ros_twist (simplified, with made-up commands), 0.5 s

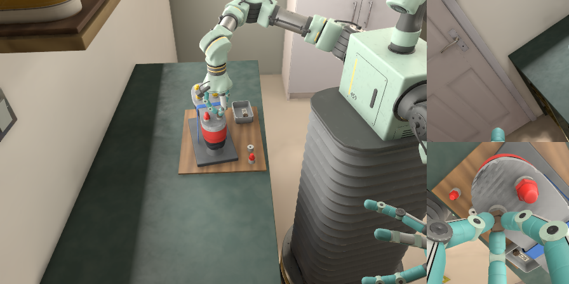R 507 -185 227, 0 0 -100, 17 -99 0, 10, tips 0 -13 146, 11 6 146, -12 6 146. L 359 478 369, 89 -45 -7, -45 -89 -2, 142, tips 0 82 147, 71 -41 147, -71 -41 147. Base. Camera 679 778 927, -11 -75 -65, -98 20 -6

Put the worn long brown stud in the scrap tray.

right_twist: {linear: {x: 0.000, y: 0.000, z: 0.003}, angular: {x: 0.00, y: 0.00, z: 2.09}}
right_gripper: {position: 0.000}
right_thumb: {thumb_x: 0.000, thumb_y: 0.000, thumb_z: 0.000}
right_index: {index_x: 0.000, index_y: 0.000, index_z: 0.000}
right_middle: {middle_x: 0.000, middle_y: 0.000, middle_z: 0.000}
left_twist: {linear: {x: 0.000, y: 0.000, z: 0.000}, angular: {x: 0.00, y: 0.00, z: 0.00}}
left_gripper: {position: 0.142}
left_thumb: {thumb_x: 0.000, thumb_y: 0.000, thumb_z: 0.000}
left_index: {index_x: 0.000, index_y: 0.000, index_z: 0.000}
left_middle: {middle_x: 0.000, middle_y: 0.000, middle_z: 0.000}
cmd_vel: {linear: {x: 0.000, y: 0.000}, angular: {z: 0.000}}
